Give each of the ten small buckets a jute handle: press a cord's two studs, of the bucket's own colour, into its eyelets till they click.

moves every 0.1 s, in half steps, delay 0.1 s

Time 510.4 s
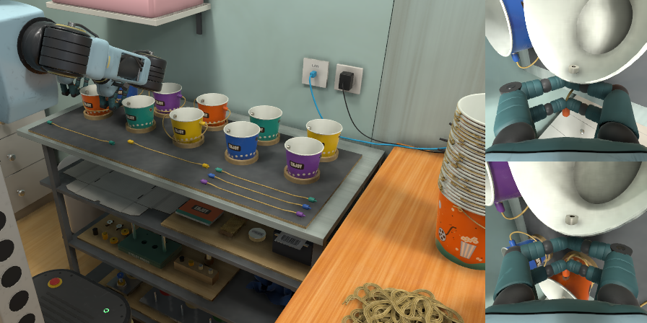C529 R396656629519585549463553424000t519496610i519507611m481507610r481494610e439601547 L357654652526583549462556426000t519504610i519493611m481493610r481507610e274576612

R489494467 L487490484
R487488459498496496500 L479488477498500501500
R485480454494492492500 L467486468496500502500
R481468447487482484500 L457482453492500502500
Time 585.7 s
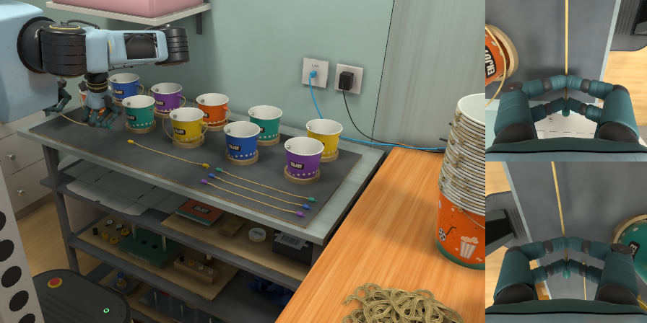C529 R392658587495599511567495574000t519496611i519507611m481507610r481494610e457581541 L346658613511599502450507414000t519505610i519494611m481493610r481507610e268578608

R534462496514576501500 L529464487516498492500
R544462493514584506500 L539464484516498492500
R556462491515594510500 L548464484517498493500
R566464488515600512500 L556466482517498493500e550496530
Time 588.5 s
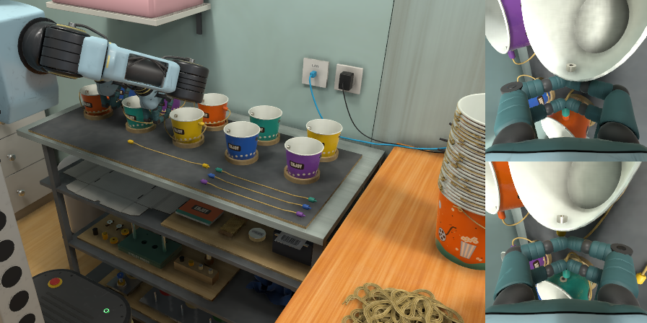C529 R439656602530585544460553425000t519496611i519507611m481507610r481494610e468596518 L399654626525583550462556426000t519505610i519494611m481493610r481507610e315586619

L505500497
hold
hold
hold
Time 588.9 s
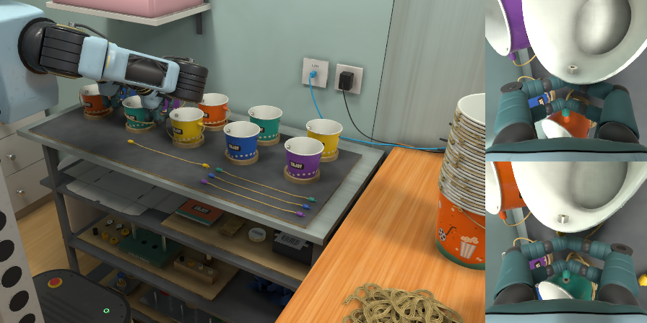C529 R439656603530585544460553425000t519496611i519507611m481507610r481494610e468596519 L400654626525583550462556426000t519505610i519494611m481493610r481507610e316586619

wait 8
R498500501
hold
hold
hold
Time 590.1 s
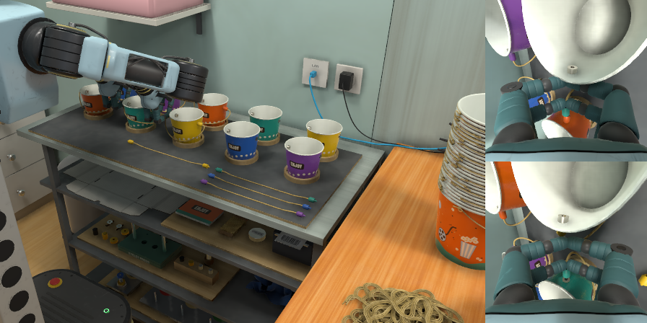C529 R439656603530585544461553425000t519496611i519507611m481507610r481494610e468596519 L400654626525583550462556426000t519505610i519494611m481493610r481507610e316586619

R499498498
hold
hold
hold
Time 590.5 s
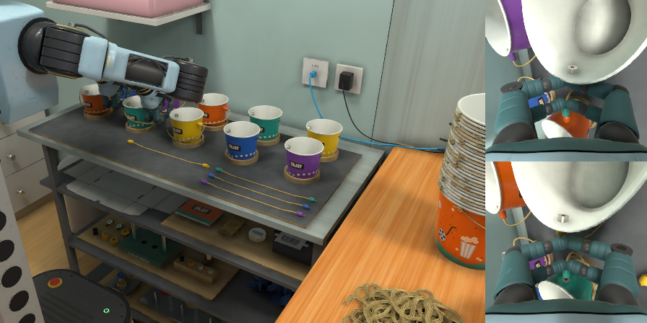C529 R439656603530585544461553425000t519496611i519507611m481507610r481494610e468596519 L400654626525583550462556426000t519505610i519494611m481493610r481507610e316586619

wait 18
R500498500499498498500
hold
R498498501
hold
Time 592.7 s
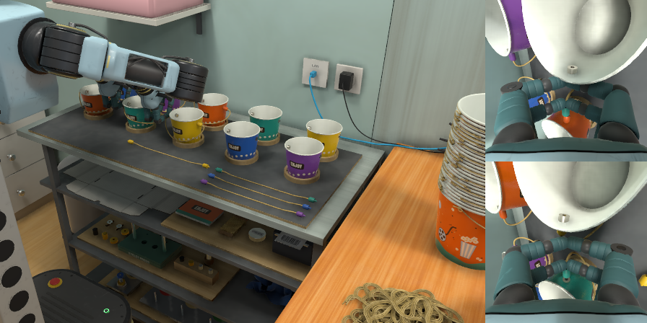C529 R439656603530585544461553424000t519496611i519507611m481507610r481494610e468596519 L400654626525583550462556426000t519505610i519494611m481493610r481507610e316586619

R494500501
R494500501
R492500502
R492498502
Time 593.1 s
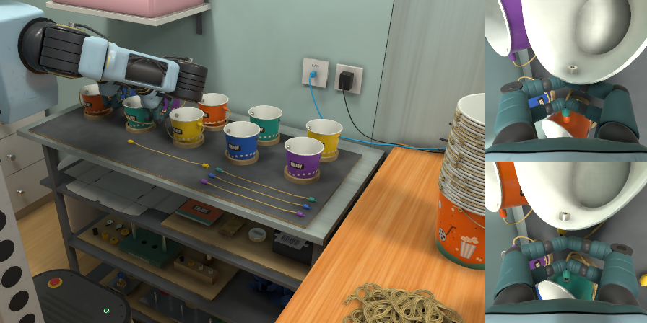C529 R438656604530585544462553424000t519496611i519507611m481507610r481494610e467596520 L400654626525583550462556426000t519505610i519494611m481493610r481507610e316586619

R492498502
Lt500496497r500495496
hold
hold
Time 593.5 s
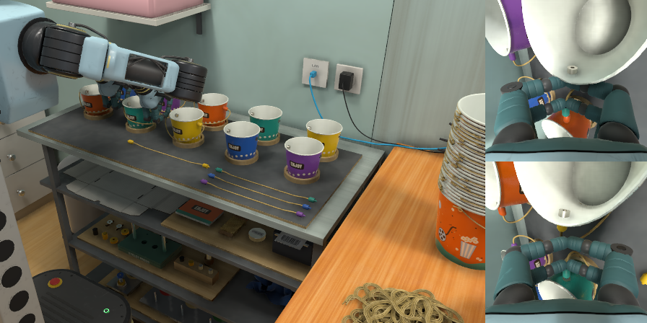C529 R438656604530585544462553424000t519496611i519507611m481507610r481494610e467596520 L400654626525583550462556426000t519505610i519494611m481493610r481507610e316586619

hold
R497498499
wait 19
Rt500506495i500491493m500493495r500507495
R496498500500502500500t500508493i500487489m500489491r500511491
Rt500511490i500483485m500485487r500515487
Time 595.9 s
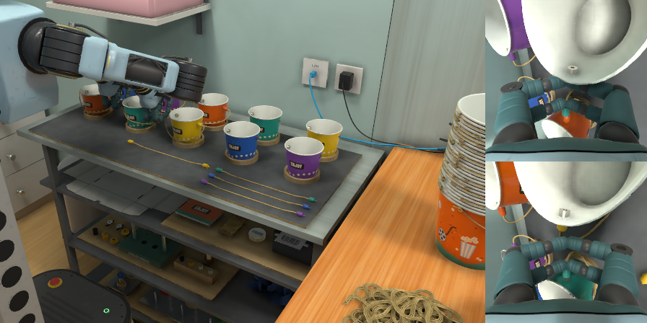C529 R438656604530585544462553424000t519496610i519507611m481507610r481494610e467596520 L400654626525583550462556426000t519505610i519494611m481493610r481507610e316586619

Rt500511491
R495498498500502500500m500486488r500514488
hold
hold
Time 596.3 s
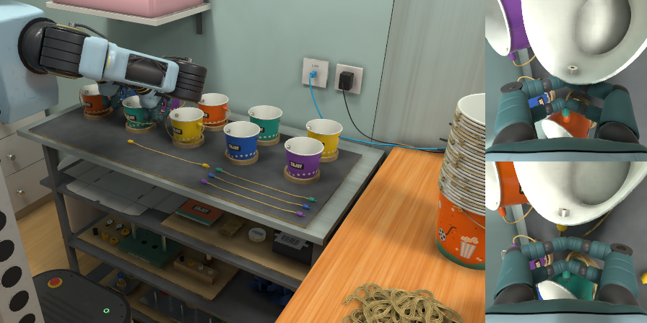C529 R438656604530585543461553425000t519497610i519506610m481506609r481495609e467596520 L400654626525583550462556426000t519505610i519494611m481493610r481507610e315586619

hold
hold
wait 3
L503500496
R495498503
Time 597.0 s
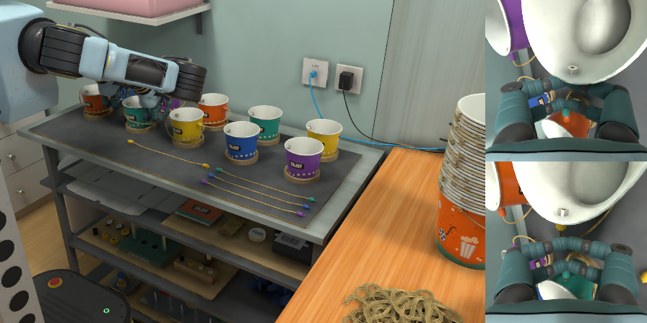C529 R438656604530585543460553425000t519497610i519506610m481506609r481495609e467596520 L400654626525583550462556426000t519505610i519494611m481493610r481507610e315586619

R491498505 L503500494
R488498507 L505500493
R483498507 L509500491
R481498508 L511500492
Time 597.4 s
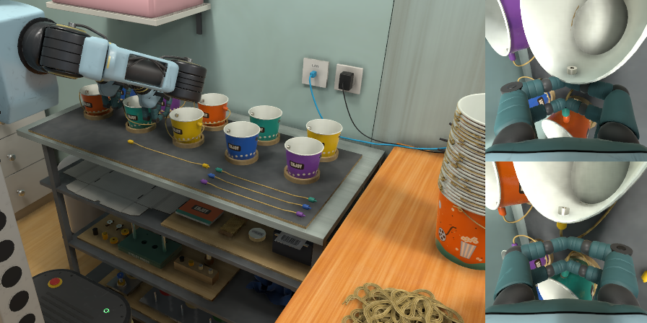C529 R437656604531585543460553425000t519497610i519506610m481506609r481495609e466597521 L400654626525583550462556426000t519505610i519494611m481493610r481507610e316586619

R480500509 L513500491
R478500509 L515502490
hold
hold
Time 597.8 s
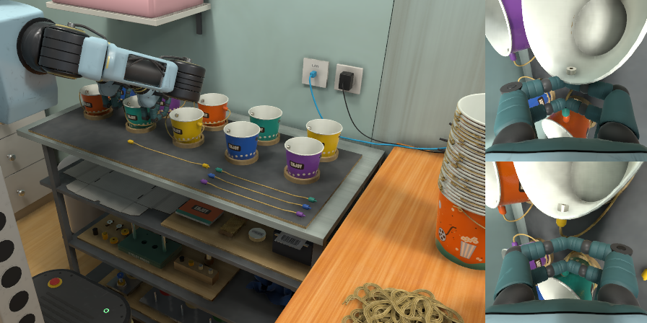C529 R437655604531585543460553425000t519497610i519506610m481506609r481495608e466597521 L400654626525583550463556426000t519504609i519494610m481493610r481507610e316586619

hold
hold
hold
hold
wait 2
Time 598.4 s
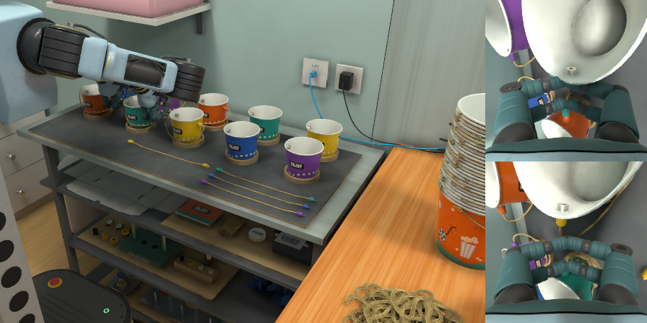C529 R437656604530585543460553425000t519497610i519506610m481506609r481495608e466597521 L400654626526583550462556426000t519504609i519494610m481493610r481507610e316586619

hold
hold
hold
hold
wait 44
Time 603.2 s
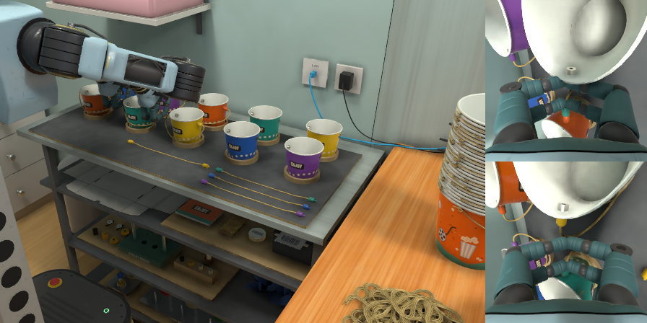C529 R436656604530585543460553425000t519497610i519506610m481506609r481495608e466597521 L400654626526583550462556426000t519504609i519494611m481493610r481507610e316586619

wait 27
R482502509500496500500
R483502511501494502500
R483502511501492502500
R484504513502492504500
R482504514502492504500 L513502491
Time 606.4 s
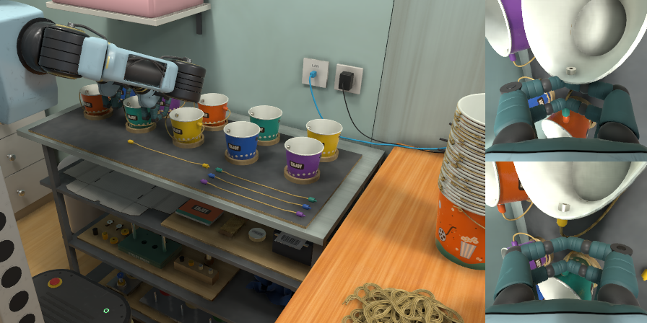C529 R437656605529585545461553424000t519497610i519506610m481506609r481495608e467597520 L400654626526583550462556426000t519504609i519494611m481493610r481507610e316586619

R482504514502490504500
hold
R481504512501492502500
hold
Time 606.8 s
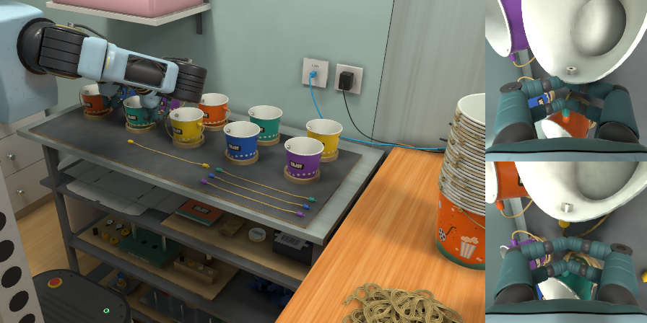C529 R437656605525585547463553424000t519497610i519506610m481506609r481495608e467597519 L400654626526583550462556426000t519504609i519494611m481493610r481507610e316586619

hold
hold
hold
hold
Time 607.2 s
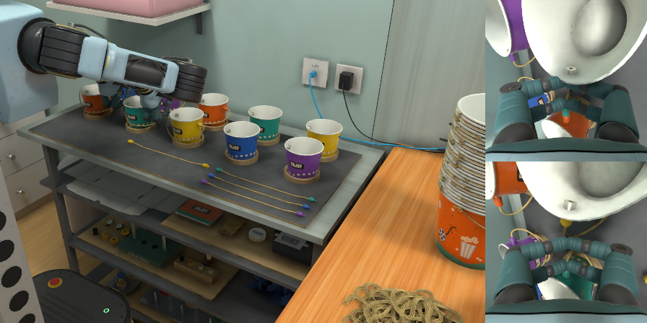C529 R436657606524585547464553423000t519497610i519506610m481506609r481495608e467597519 L400654626526583550462556426000t519504609i519494611m481493610r481507610e316586619

hold
hold
hold
hold
hold
hold
hold
hold
R484500504
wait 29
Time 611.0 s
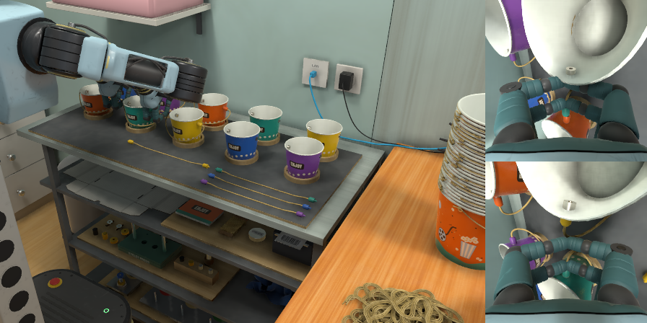C529 R436656606524585547464553423000t519497610i519506610m481506609r481495608e467597519 L400654626526583550463556426000t519504609i519494611m481493610r481507610e316586619

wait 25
R490500503500500500500 L507502492
R496500500t500509493i500485488m500488490r500512491 L503500496
R497500499t500504495i500491491m500493493r500506494 L497498499500498500500
R500500500t500494498i500502496m500503497r500496498 L493494504499496498500
Rt500487500i500510499m500510500r500489501 L488486507494490492500
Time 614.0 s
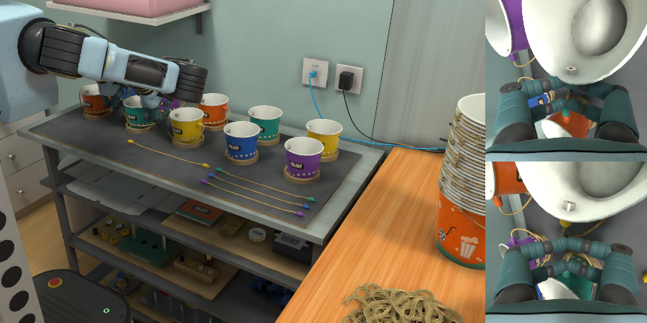C529 R437657606523585548464553423000t519496609i519506610m481506609r481495608e468597519 L400654626526583549463556426000t519504609i519493611m481493610r481507610e315586619

Rt500488500i500510500m500511501r500488501 L483476511490484485500
R499498498i500508501m500510502r500489502 L484472513485476481500t500497498i500506496m500504497r500496497
Rm500504500r500495500 L486472512482468475500i500507495m500505497r500495497
R497498499501502502500m500501500r500499500 L491476509481456472500
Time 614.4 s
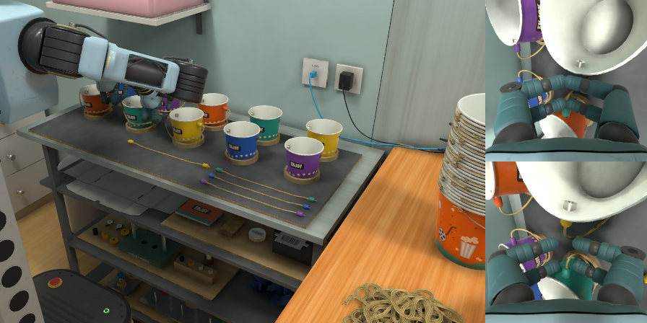C529 R437657606523585547464553423017t519483609i519516609m481518609r481482609e467597519 L398650628528584547477553419000t519505610i519493611m481493610r481507610e310585620

R496500500500502504500 L494480506480446467500m500506496r500494496
R491500500502504508500 L495480503478434462500i500508495
R488502502503504510500 L491482500473422458500
R486502503504506512500 L488484499470412452500
